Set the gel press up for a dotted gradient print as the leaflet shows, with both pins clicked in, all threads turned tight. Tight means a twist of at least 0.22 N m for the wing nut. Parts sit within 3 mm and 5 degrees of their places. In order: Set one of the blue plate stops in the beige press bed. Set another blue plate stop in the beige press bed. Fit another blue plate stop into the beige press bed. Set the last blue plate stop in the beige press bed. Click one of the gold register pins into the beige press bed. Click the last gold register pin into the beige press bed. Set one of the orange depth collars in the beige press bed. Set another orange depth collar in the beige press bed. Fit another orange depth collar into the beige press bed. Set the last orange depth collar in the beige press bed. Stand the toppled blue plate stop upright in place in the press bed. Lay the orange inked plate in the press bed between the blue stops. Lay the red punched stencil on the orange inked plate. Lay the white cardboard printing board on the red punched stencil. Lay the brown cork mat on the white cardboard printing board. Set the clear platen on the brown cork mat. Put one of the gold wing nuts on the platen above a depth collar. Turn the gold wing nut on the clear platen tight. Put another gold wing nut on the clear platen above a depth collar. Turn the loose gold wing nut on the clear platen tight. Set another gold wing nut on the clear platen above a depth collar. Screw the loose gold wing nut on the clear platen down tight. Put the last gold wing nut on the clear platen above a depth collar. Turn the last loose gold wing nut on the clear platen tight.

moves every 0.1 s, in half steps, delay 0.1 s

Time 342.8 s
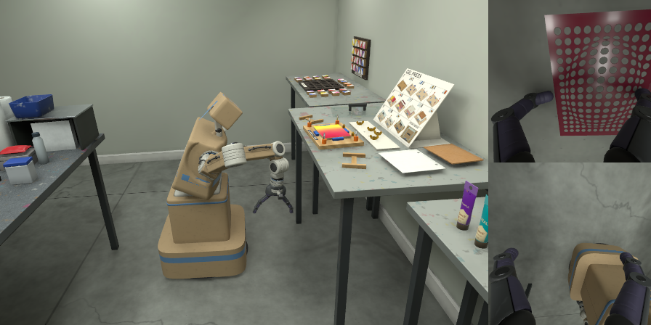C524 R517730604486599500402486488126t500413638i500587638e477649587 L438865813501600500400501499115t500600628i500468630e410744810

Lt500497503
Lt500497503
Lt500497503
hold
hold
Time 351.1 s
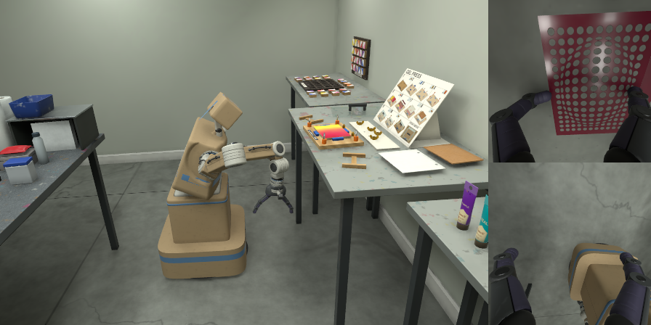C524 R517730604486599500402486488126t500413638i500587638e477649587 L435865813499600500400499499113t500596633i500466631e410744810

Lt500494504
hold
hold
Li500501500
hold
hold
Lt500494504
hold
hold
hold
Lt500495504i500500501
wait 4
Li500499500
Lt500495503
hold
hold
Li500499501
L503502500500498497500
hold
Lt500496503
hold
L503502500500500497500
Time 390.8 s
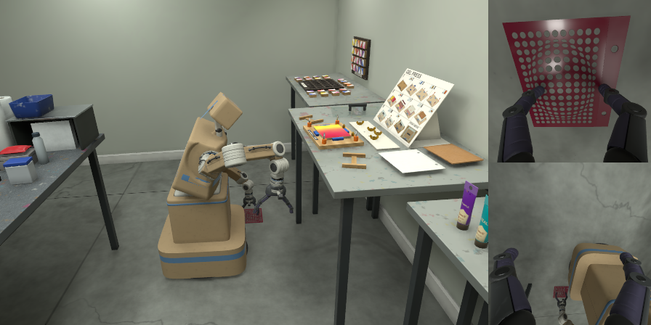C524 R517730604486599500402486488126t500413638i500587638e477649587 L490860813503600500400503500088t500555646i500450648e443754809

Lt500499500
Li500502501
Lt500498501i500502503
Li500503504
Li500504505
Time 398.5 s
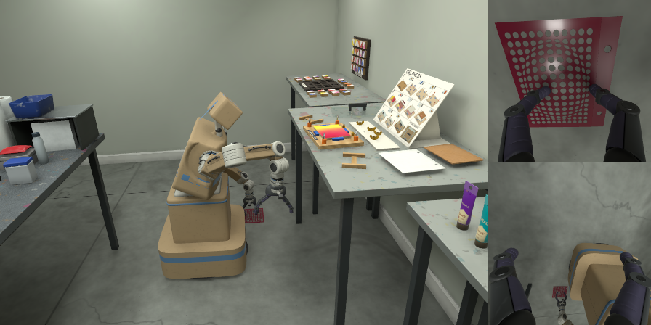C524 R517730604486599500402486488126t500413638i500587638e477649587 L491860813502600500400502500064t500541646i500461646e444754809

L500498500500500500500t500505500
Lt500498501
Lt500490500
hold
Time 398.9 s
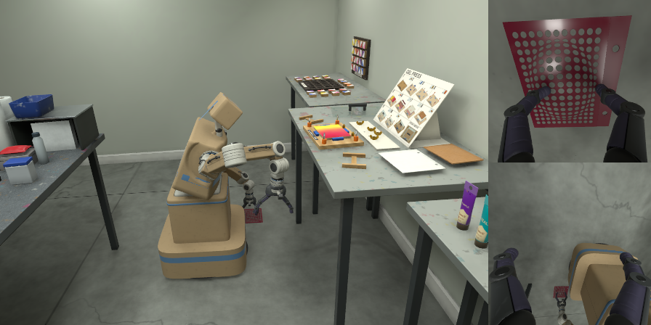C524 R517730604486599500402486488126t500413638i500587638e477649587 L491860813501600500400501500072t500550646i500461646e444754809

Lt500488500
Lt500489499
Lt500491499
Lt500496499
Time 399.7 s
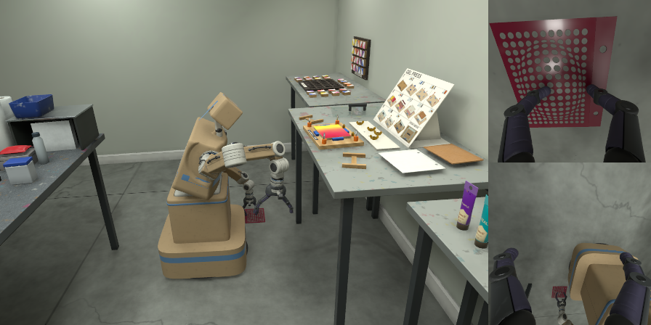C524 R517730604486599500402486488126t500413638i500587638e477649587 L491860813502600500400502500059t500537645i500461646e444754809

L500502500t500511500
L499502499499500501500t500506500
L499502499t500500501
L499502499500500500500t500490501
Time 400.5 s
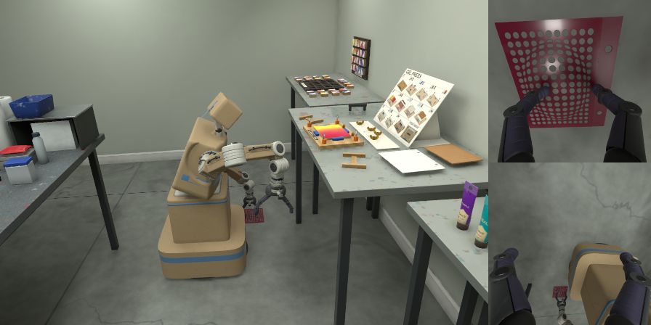C524 R517730604486599500402486488126t500413638i500587638e477649587 L491860813501600500400501500066t500543646i500461646e445754809

B499501496
Lt500495499 B497504489
B494507481
B492509473
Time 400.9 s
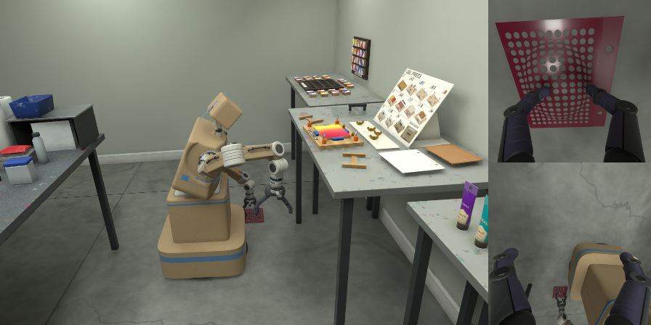C524 R515730603486599500402486489126t500413638i500587638e475649587 L491860813501600500400501501056t500534645i500462646e445754810

B490511465
Lt500512501 B488514458
B485517451
Lt500512501 B483519444
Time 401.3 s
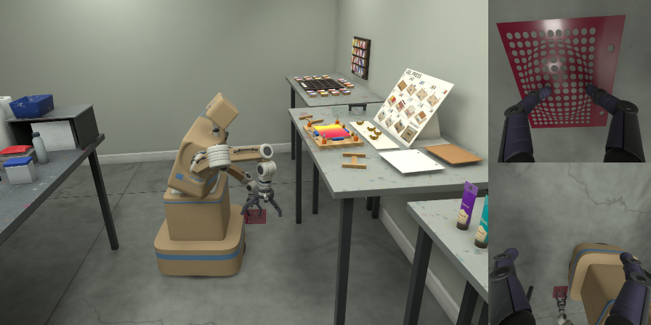C524 R501730599486599501401486499126t500413638i500587638e459649587 L497860810501600500401501511056t500535645i500463646e451754811

Lt500509500 B482521437
Lt500504501 B481523432
Lt500496501 B479526426
B478527422
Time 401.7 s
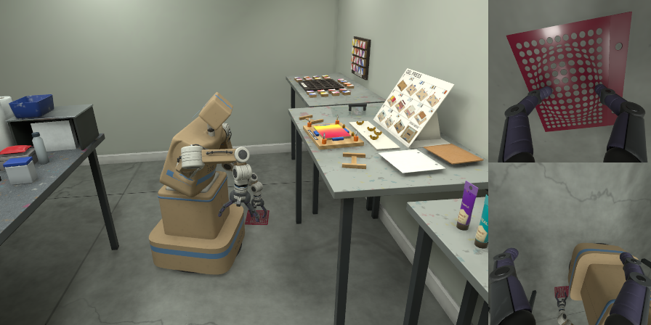C524 R473730595487599504402486516126t500413638i500587638e430649590 L506861803501600500404501528069t500550646i500464646e460754813

Lt500488500 B477528419
Lt500488500 B476529417
Lt500487499 B476530414
Lt500487499 B476530413
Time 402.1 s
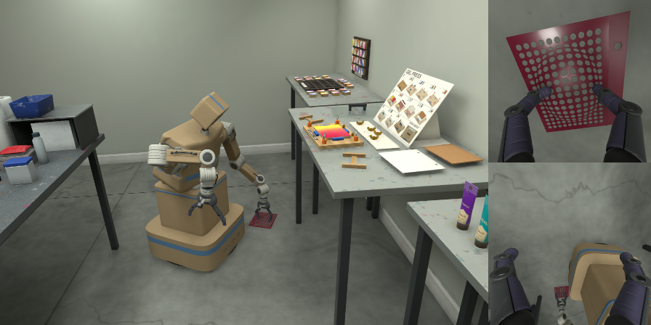C524 R436730597488599507409486538126t500413638i500587638e392649603 L516860793500600500413500549065t500544646i500462646e474754812

B475531412
Lt500495499 B475530413
Lt500510500 B476530414
Lt500512501 B477530415
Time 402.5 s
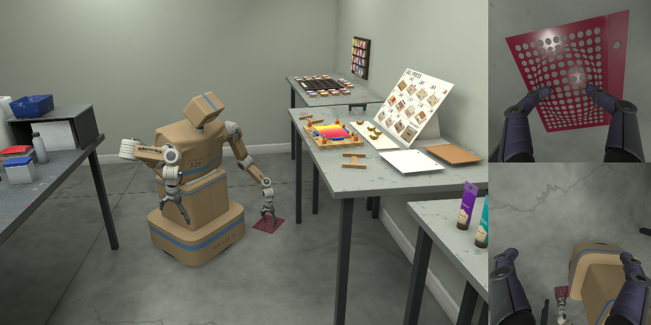C524 R397730610490599509421487560126t500413638i500587638e357649626 L523860779500600499428501569055t500534645i500462646e488754808

Lt500512501 B477529417
Lt500510500 B477527420
Lt500503500 B478526425
Lt500496501 B480525429
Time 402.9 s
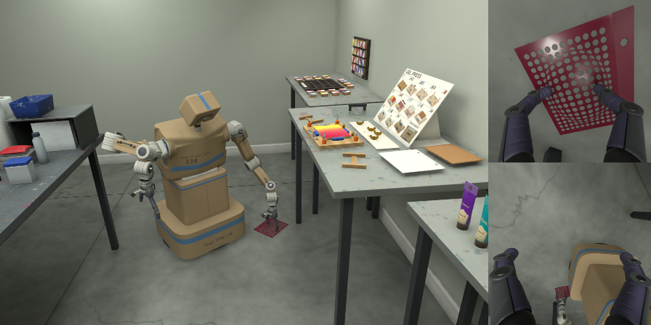C524 R364730630493599511438487577126t500413638i500587638e329649655 L527860764500600499447501585068t500548646i500464646e499754801

B481523433
Lt500488500 B483520441
Lt500488500 B484519445
Lt500487499 B487516453
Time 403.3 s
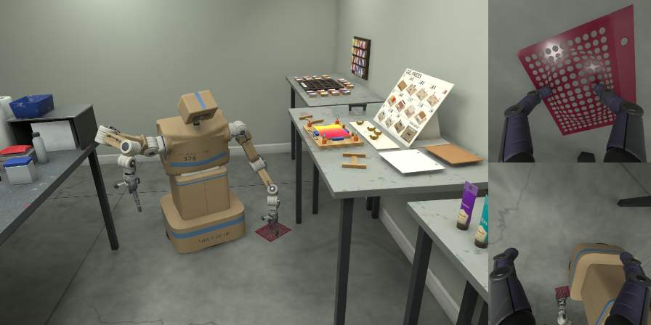C524 R342730652495599513454486588126t500413638i500587638e312649683 L527860752500600499464501593069t500547646i500462646e507754793

Lt500487499 B488514459
B490511467
Lt500494499 B493508476
B495505484
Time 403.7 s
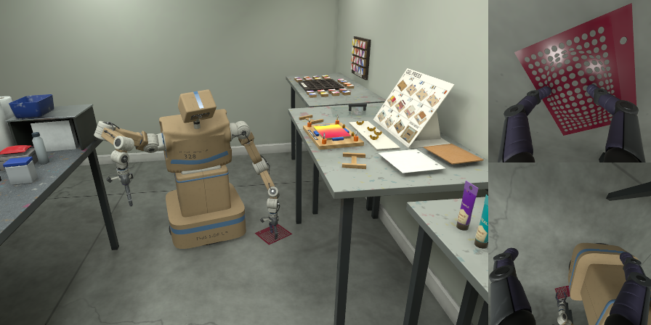C524 R331730667497599513464487592126t500413638i500587638e305649702 L527860744500600499475501597056t500535645i500462646e512754788

B498503492
Lt500512501
hold
Lt500512501
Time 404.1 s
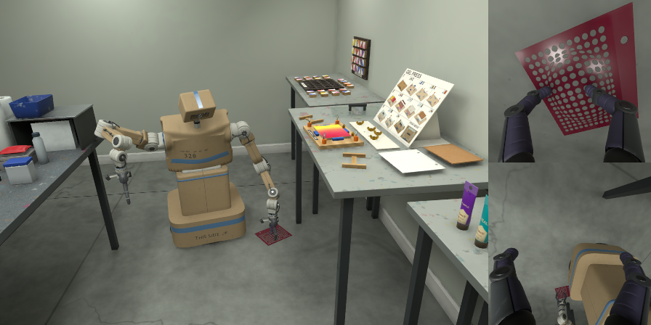C524 R328730671497599513467486593126t500413638i500587638e303649707 L526861742500600499478501598053t500533645i500463646e513754786

Lt500513500
Lt500510500
Lt500506501
Lt500491501
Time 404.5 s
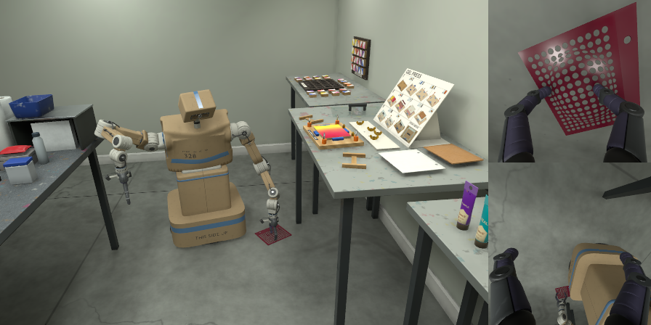C524 R328730671497599513467486593126t500413638i500587638e303649706 L526860742500600499478501598069t500548646i500463646e513754786

Lt500488500
Lt500488500
Lt500488499
L500498500500500500500t500489499 B501502500
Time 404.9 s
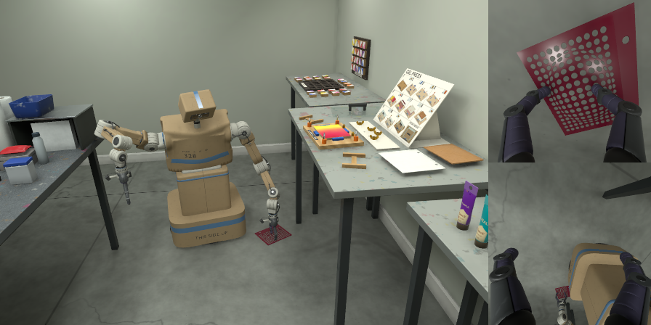C524 R328730671497599513467486593126t500413638i500587638e303649706 L526860742500600499479501598064t500542646i500461646e513754786

Lt500492499 B505510500
Lt500501500 B513524500
Lt500507501 B520537500
L500500500t500508501 B497495500
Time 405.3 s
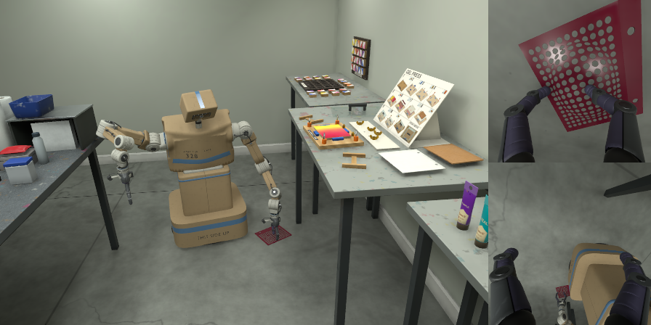C524 R333730670497599513467487593126t500413638i500587638e308649705 L531860741500600499479501598055t500533645i500461646e518754785

Lt500506501
Lt500506501
Lt500503500
Lt500501500
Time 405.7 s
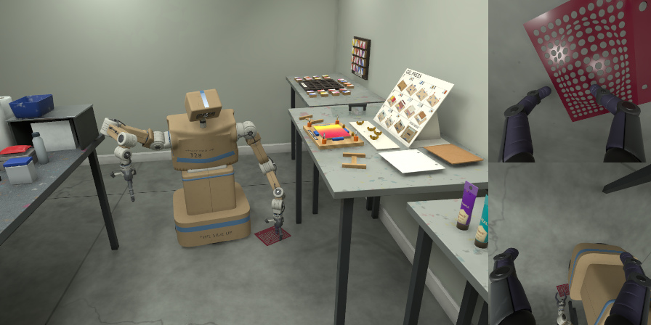C524 R333729673498599512468488594126t500413638i500587638e308650708 L533860741500600499479501598063t500542646i500462646e520754786

Lt500498500
hold
hold
Lt500498500
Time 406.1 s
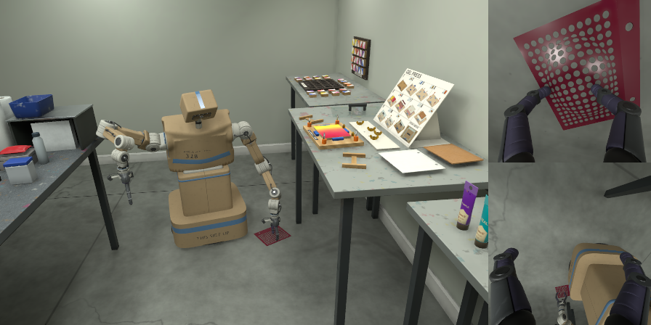C524 R331730669497599513467486593126t500413638i500587638e306649705 L529860741500600499478501598064t500543646i500462646e515754786

Lt500498499
Lt500497499 B500500500
Lt500499499
Lt500501500
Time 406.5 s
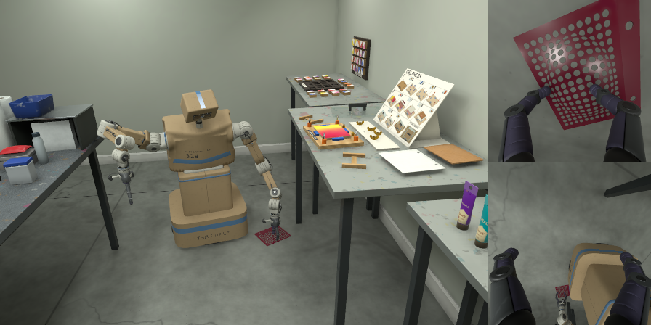C524 R331730670497599513467486593126t500413638i500587638e306649705 L529860741500600499478501598062t500540646i500462646e516754786

hold
Lt500501501
L499496501
L495488514503500500500
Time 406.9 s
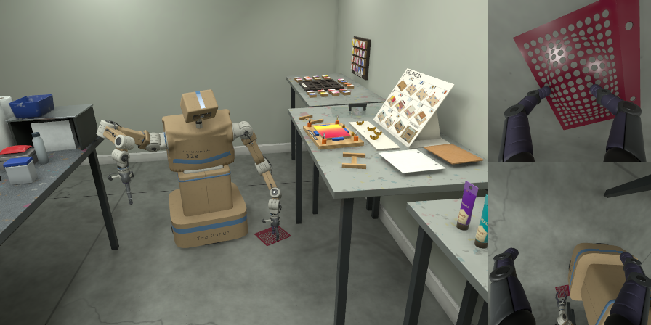C524 R331730670497599513467486593126t500413638i500587638e306649705 L529860741500600499478501598063t500541646i500462646e516754786

L490482529504500501500
L481484550509500502500
L473490565510500504500
L474496563511500502500
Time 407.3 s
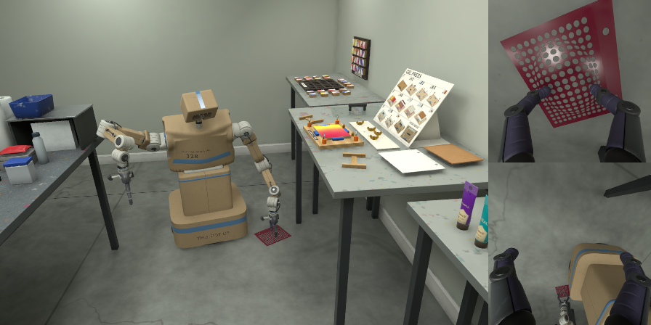C524 R331730670497599513467486593126t500413638i500587638e306649705 L526858749499600504478496598063t500541646i500462646e515753791

L479502552509500502500
L487508529
L495510512
L500508503
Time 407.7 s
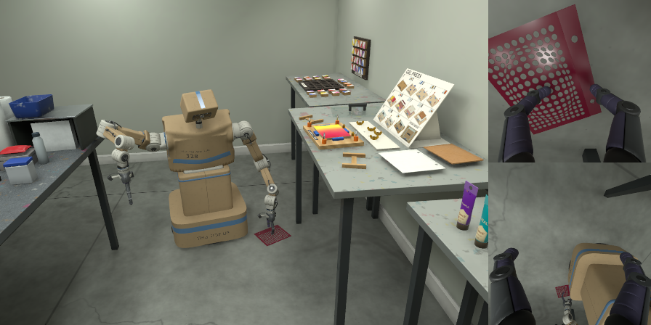C524 R331730670497599513467486593126t500413638i500587638e306649705 L523859757498600508478491597063t500541646i500462646e514753797

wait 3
L500500500
L500502500
hold
hold
L499502501
hold
hold
B501503500
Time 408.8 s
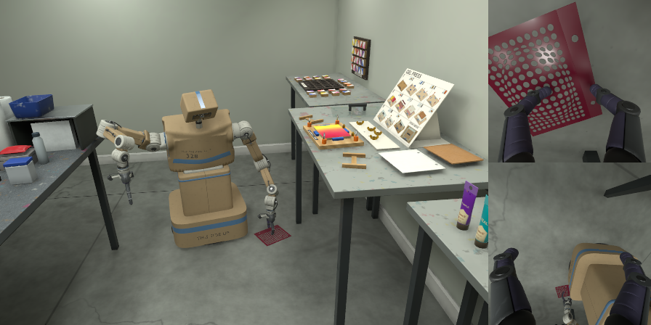C524 R331730670497599513467486593126t500413638i500587638e306649705 L523860757498600508478492597062t500541646i500463646e514753796

B506513500
L501502501 B512528500
B518542500
B520549500
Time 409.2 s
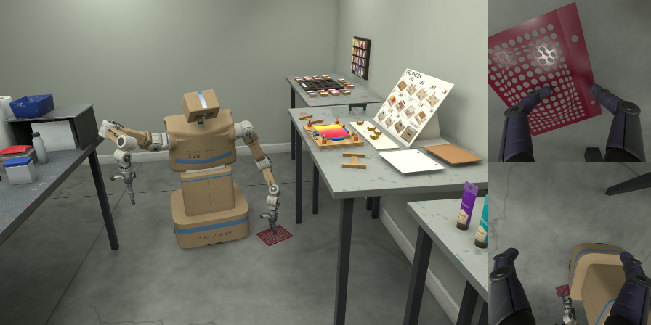C524 R337730669497599513467487593126t500413638i500587638e312649704 L528860756498600508479492597061t500541646i500463646e519753795

B521550499
B519545499
B514533500
B507518501
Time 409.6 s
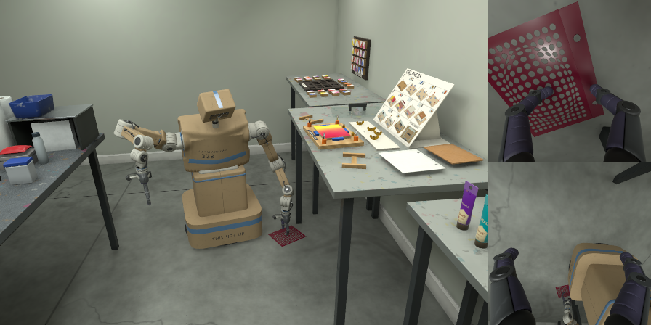C524 R358730665497599513467486593126t500413638i500587638e333649701 L549860752498600508479492597059t500541646i500465645e540753791

hold
hold
hold
hold
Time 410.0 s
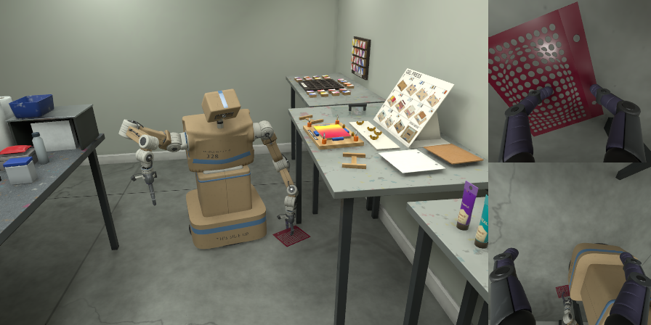C524 R363730664497599513467486593126t500413638i500587638e338649700 L554860752498600508479492597060t500541646i500465645e545753791

L500498500500500500500
L506500503
L514500505
L521500506
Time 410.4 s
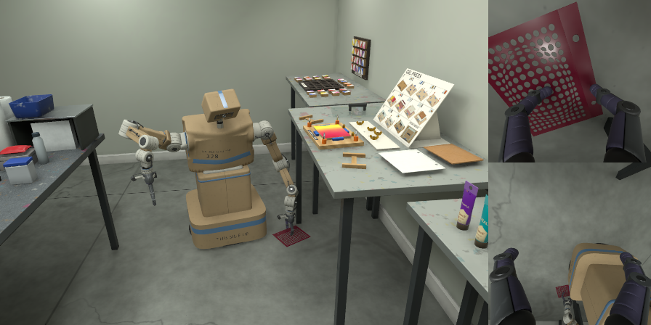C524 R363730664497599513467486593126t500413638i500587638e338649700 L554860752498600507479492597061t500541646i500464646e545753791

L522502509
L517502511
L513500512
L506500514
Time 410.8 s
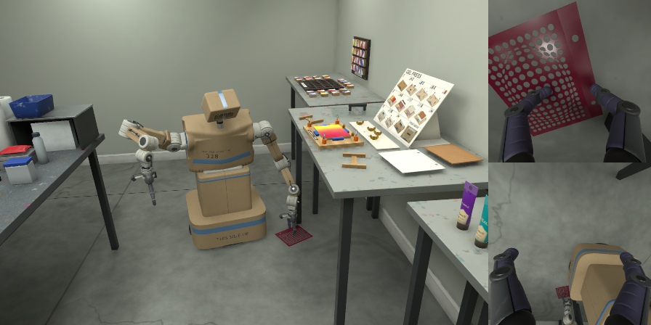C524 R363730664497599513467486593126t500413638i500587638e338649700 L558860753498600507479493597062t500541646i500463646e547752791

L503500514
hold
L500502506
hold
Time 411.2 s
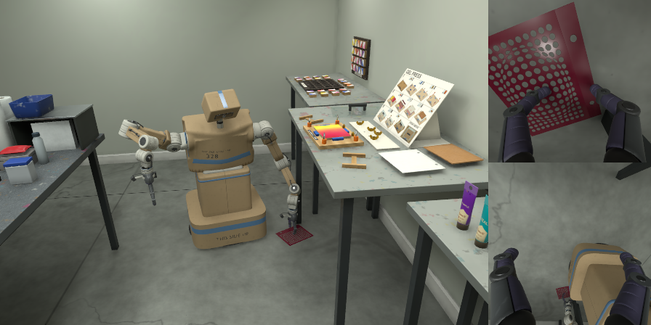C524 R363730664497599513467486593126t500413638i500587638e338649700 L559860756498600507479492597064t500541646i500461646e547752792

hold
L505478494501496501500
L516462485501492501500
L542468460503484500500
L563490441504476501500
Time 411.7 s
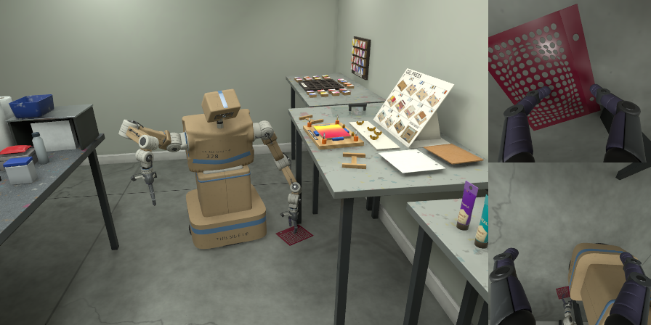C524 R363730664497599513467486593126t500413638i500587638e338649700 L561856754497600507476492597063t500541646i500461646e548751793

L574498429504470501500
L571498432503470500500
L559498445503476500500
L541498462503484500500
